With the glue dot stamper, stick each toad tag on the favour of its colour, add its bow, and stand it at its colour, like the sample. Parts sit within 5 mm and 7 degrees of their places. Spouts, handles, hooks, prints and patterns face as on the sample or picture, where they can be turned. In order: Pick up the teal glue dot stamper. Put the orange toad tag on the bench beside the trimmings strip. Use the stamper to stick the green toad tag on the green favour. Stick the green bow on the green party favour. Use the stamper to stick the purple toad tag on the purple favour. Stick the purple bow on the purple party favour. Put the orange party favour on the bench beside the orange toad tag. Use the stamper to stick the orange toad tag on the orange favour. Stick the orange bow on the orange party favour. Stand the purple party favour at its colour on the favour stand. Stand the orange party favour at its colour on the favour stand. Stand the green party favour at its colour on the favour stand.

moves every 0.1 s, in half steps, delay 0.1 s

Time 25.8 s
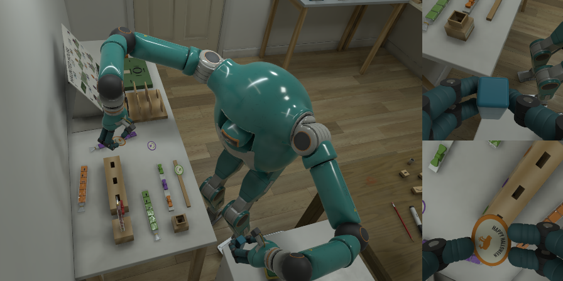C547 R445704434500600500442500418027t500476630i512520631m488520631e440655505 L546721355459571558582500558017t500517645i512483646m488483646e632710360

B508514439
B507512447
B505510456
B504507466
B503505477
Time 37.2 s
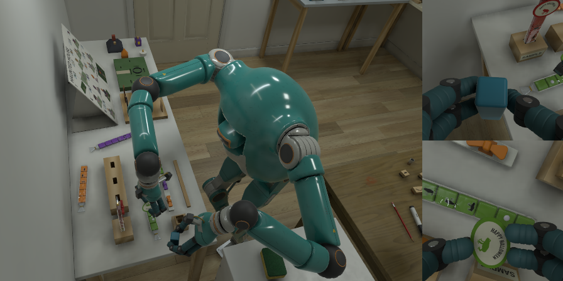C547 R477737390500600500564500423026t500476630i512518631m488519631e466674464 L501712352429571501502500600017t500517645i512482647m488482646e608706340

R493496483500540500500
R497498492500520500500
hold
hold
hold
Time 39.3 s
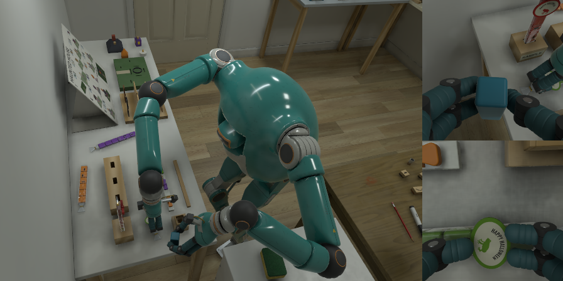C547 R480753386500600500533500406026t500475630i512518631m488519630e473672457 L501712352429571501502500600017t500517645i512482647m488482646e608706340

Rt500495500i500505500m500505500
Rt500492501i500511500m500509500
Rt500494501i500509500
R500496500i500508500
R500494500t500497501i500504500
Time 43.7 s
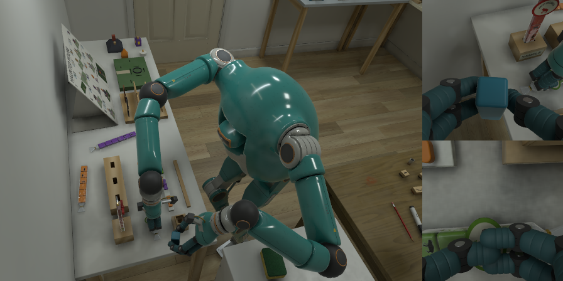C547 R480754385500600498533499406000t500497623i512499624m488499624e473673457 L502712352429571501502500600017t500517645i512482647m488482646e608706340

R498514508t500504501i500497502m500497502
R497508507t500503501i500498502m500498502
R498502504t500503500m500498501
R498496504t500503499i500498500
R498488501m500498500
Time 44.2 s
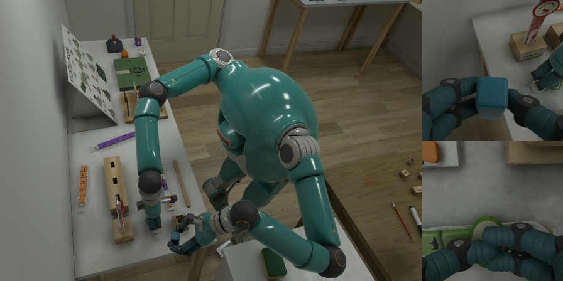C547 R480753386500600500533500406000t500496626i512500628m488500628e472673457 L501712352429571501502500600017t500517645i512482647m488482646e608706340

R500482500t500503498i500498499m500498499
R500486500t500502499i500499499m500499499
hold
hold
Rt500503499i500498499m500498499
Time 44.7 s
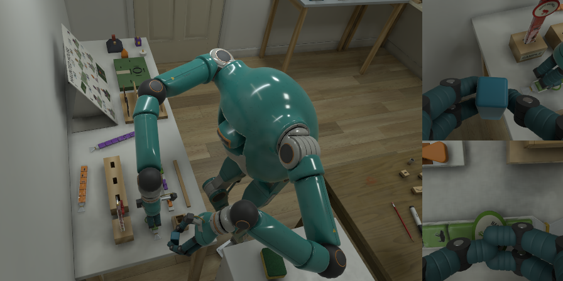C547 R479750386500600500533500406000t500495627i512501629m488501629e472671458 L501712352429571501502500600017t500517645i512482647m488482646e608706340

hold
Rt500501500i500499500m500499500
R500496500t500499501i500501501m500501501
R499480503500496500500t500493501i500507501m500507501
R500462510500486500500t500485502i500514501m500514501
R500452529500460500500t500481503i500519501m500519501
R501456543500436500500i500517501m500517501
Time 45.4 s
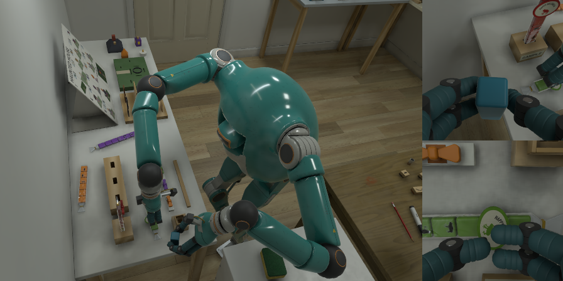C547 R479745388500600500541500409006t500486629i512510630m488510630e471668459 L501712352429571501502500600017t500517645i512482647m488482646e608706340

R499472544500422500500i500510501m500510501
R499492537502418499500t500498500i500505500m500505500
R501502533502418499500t500500499
R502502530502418499500
R500502532502418499500t500500499
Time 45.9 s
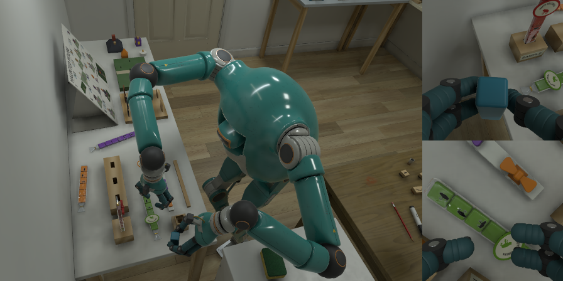C547 R479740399499600500591500459030t500476630i512523631m488523631e464663469 L501712352429571501502500600017t500517645i512482647m488482646e608706340

R500502532501418497500
R501502533501418497500
R501502533500418500500
R500500532500418500500e485498527
R500500532502418499500e487496526
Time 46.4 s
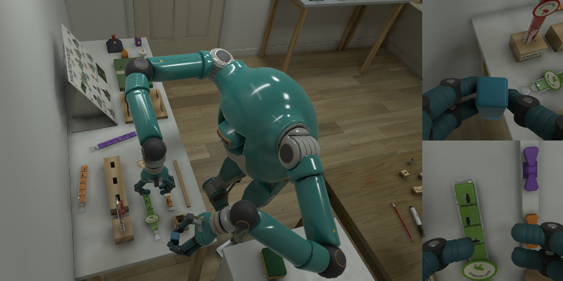C547 R480740407500600500594500534030t500476629i512523631m488523631e459664476 L501712352429571501502500600017t500517645i512482647m488482646e608706340

R500502532502418499500e487500526
R501504533500418500500e487502526
R500502532499418498500
R500500532501418497500 Lm500525488
R500500532502418499500
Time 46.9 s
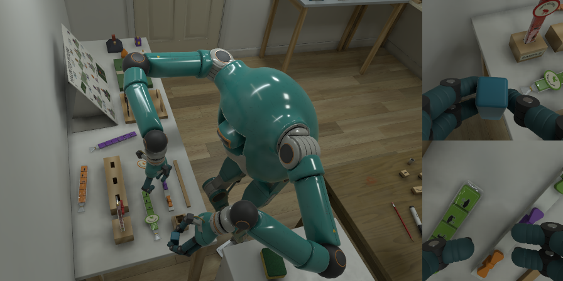C547 R480740416500600500544500590030t500476629i512523631m488523631e455664484 L501712352429571501502500600017t500517645i512482647m488482646e608706340

R500502532500418500500
R500502532500418500500
R501500533500418500500
R500502532502418499500e491498528
R500502532502418499500e492496527
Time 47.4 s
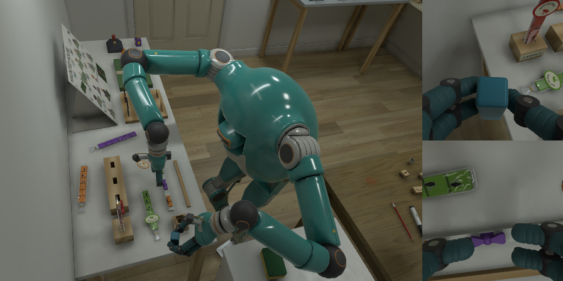C547 R480740425499600500470500595030t500476629i512523631m488523631e452666491 L501712352429571501502500600017t500517645i512482646m488483646e608706340

R500502532501418497500e492498530
R501500533499418498500
R501502533500418500500
R500500532500418500500
R500502532502418499500
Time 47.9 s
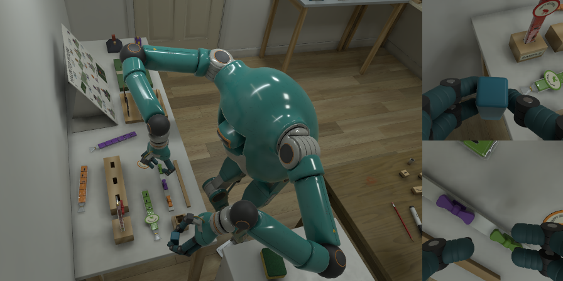C547 R480741433500600500412500548030t500476629i512523631m488523631e450666499 L501712352429571501502500600017t500517645i512482646m488483646e608706340

R500502532502418499500
R502500530500422500500e497496527
R500500529499428498500e498494526
R500500522502444499500
R499502513502462499500
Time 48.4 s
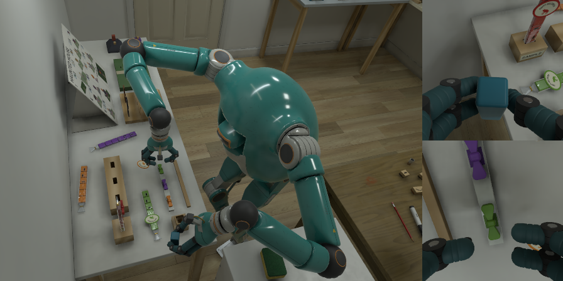C547 R480741441500600500402500479030t500476629i512523631m488523631e448666507 L501712352429571501502500600017t500517645i512482646m488483646e608706340

R499500506500480500500
hold
hold
R502502499
R502516496
R502532492500502500500
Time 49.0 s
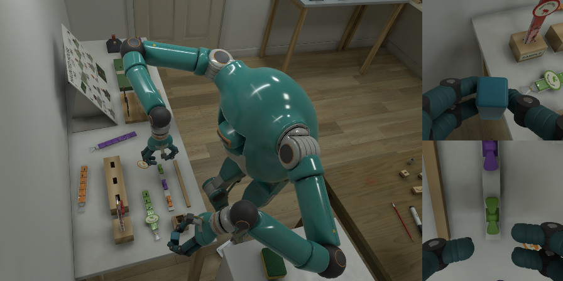C547 R480741443500600500406500467030t500476629i512523631m488523631e448666508 L501712352429571501502500600017t500517645i512482646m488483646e608706340

R503542491
R503542493
R501534497
R499522498
R500510500
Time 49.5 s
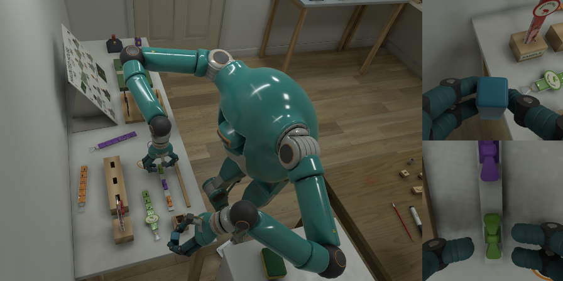C547 R480751441500600500405500468030t500476629i512523631m488523631e448672505 L501712352429571501502500600017t500517645i512482646m488483646e608706340

hold
hold
hold
Rt500505500i500495500m500495500
hold
Ri500495500m500495500
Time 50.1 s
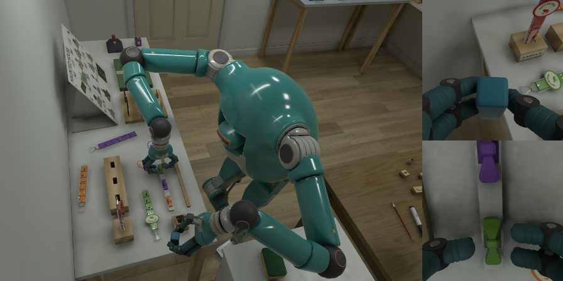C547 R480752441500600500405500468026t500478629i512521631m488521631e448673505 L501712352429571501502500600017t500517645i512482646m488483646e608706340

Rt500503500i500495500m500495500
Rt500502500i500495500m500495500
Rt500502500i500495500m500495500
Rt500503500i500495500m500495500
Rt500504500i500495500m500495500
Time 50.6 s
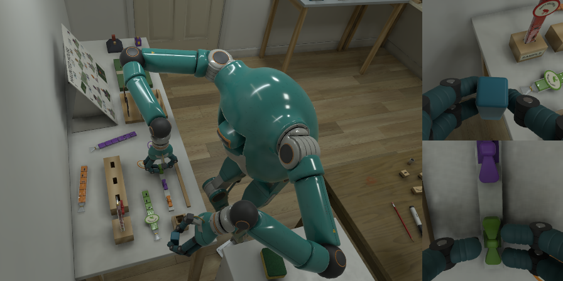C547 R480752441500600500405500468015t500482630i512514631m488514631e448673505 L501712352429571501502500600017t500517645i512482646m488483646e608706340

Rt500504500i500495500m500495500
Rt500504500i500499500m500495500
Rt500504500m500500499
Rt500500499i500499499m500499499
Rt500502498i500496498m500497498
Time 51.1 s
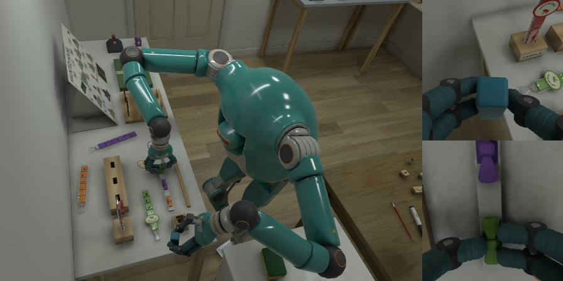C547 R480752441500600500405500468007t500487630i512512631m488511631e448673505 L501712352429571501502500600017t500517645i512482646m488483646e608706340

Rt500503497i500494497m500494497
Rt500505497i500494497m500494497
hold
R500494500t500506497i500494497m500494497
R500484500
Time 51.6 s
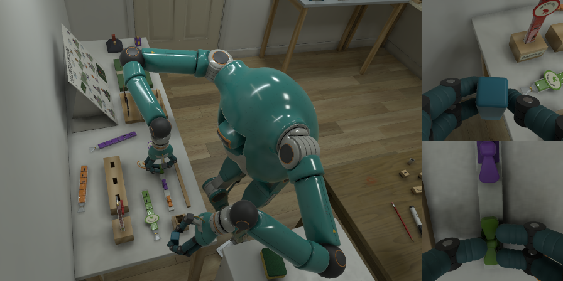C547 R480752441500600500405500468007t500487629i512511631m488510631e448673505 L501712352429571501502500600017t500517645i512482646m488483646e608706340

R499474496500510500500
R500468486500530500500
R500472476500550500500e505480482
R499482467500568500500e507486471
R498490462500580500500e508496465
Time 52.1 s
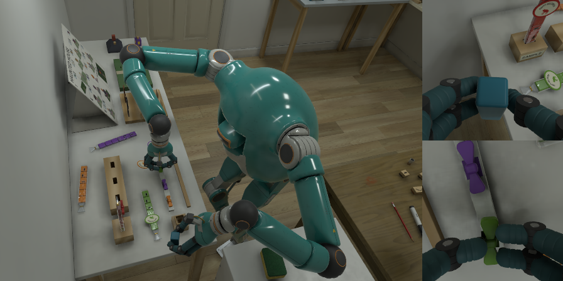C547 R480745437500600500400500494006t500487629i512511631m488510631e448669503 L501712352429571501502500600017t500517645i512482646m488483646e608706340

R497494461501584502500e508500463
R499494460501584502500e508498465
R500494461498584501500e509498467
R498494462498584501500e510494469
R498492462498584501500e509496472
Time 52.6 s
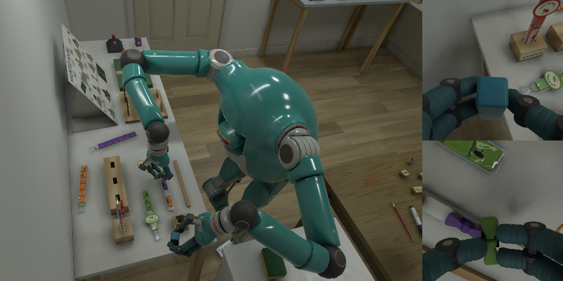C547 R480743427500600500425500566006t500487629i512511631m488510631e450668494 L501712352429571501502500600017t500517645i512482646m488483646e607706340

R500494461500586500500e512498468
R499494460501586502500
R499494460501584502500
R498494462498584501500
R498492462498584501500
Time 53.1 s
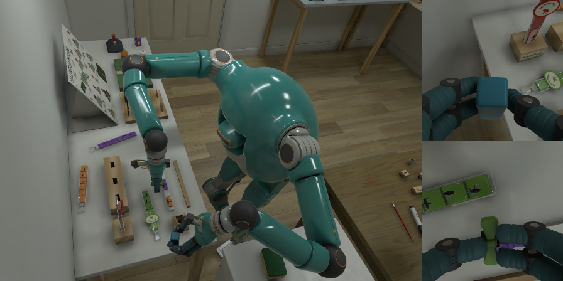C547 R480742416500600500494500600006t500487629i512511631m488510631e454667485 L501712352429571501502500600017t500517645i512482646m488483646e608706340

R498492462498584501500
R500494461501584502500
R500494461501584502500
R499494460498584501500e519492467
R497494461498584501500e520490469
